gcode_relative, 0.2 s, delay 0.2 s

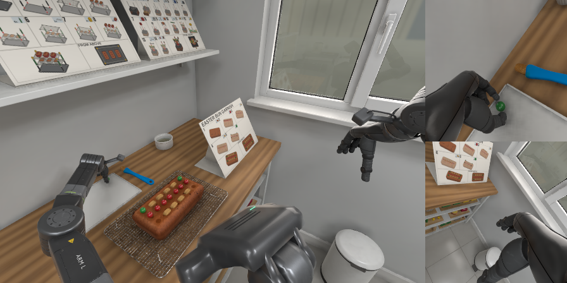R 422 -276 351, 0 0 -100, 100 0 0, 96, tips 15 -12 123, 21 106 124, 4 106 125, -13 107 122, -28 104 102. L 683 618 26, 11 7 -99, -84 -52 -13, 14, tips 15 -26 124, 16 -67 126, 6 -43 74, -10 -40 66, -22 -39 59. Base. Camera -32 73 679, 85 5 -52, 5 -100 0

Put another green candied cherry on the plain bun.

T1 G91 G1 X0.4 Y-0.3 Z-0.2
T2 G91 G1 X-0.1 Y-0.3 Z0.2 A0.0 B0.0 C0.0 S5.5
T2 M100 (thumb) -0.4 -0.9 -0.4
T2 M100 (index) 0.1 2.7 -0.3
